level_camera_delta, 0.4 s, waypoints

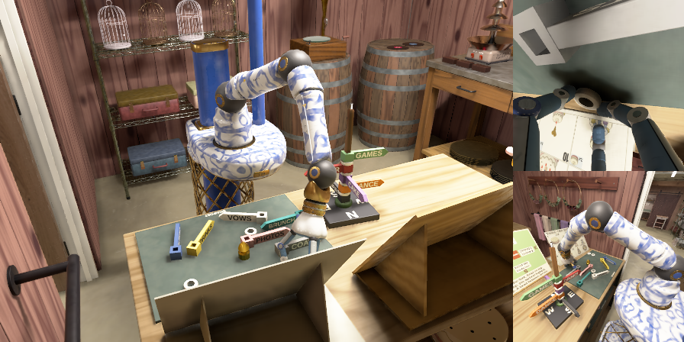R 86 710 761, -25 86 -44, 92 7 -38, 42, tips 0 -41 148, 1 6 143, -35 21 147. Base. Camera 731, -2 48 88, 100 4 0

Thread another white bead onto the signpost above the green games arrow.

R500466501500504497485t500506499i498494497m500500500 B500500500
